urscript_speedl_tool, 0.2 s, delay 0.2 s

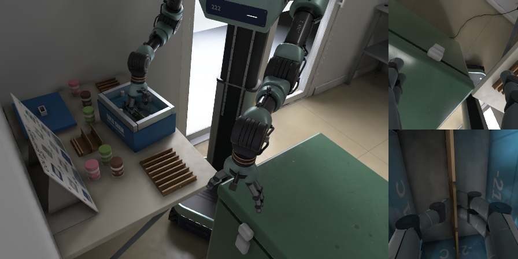R -192 879 1097, -7 99 -14, -74 -14 -66, 0, tips 0 -7 145, 12 8 146, -12 8 146. L 162 720 549, 0 100 0, -90 0 43, 126, tips 0 75 145, 12 -74 147, -12 -74 147. Base. Camera 1806, 4 66 75, 100 -7 0

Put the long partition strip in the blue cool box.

speedl(in_tool([-0.001, -0.003, 0.010, 0.01, -0.01, 0.00]), a=5) # right
rq_move(254) # right
set_thumb([0.000, 0.000, 0.000]) # right
set_index([0.000, 0.000, 0.000]) # right
set_middle([0.000, 0.000, 0.000]) # right
speedl(in_tool([0.000, 0.000, 0.000, 0.00, 0.00, 0.00]), a=5) # left
rq_move(0) # left
set_thumb([0.000, 0.000, 0.000]) # left
set_index([0.000, 0.000, 0.000]) # left
set_middle([0.000, 0.000, 0.000]) # left
set_base([0.000, 0.000, 0.00])
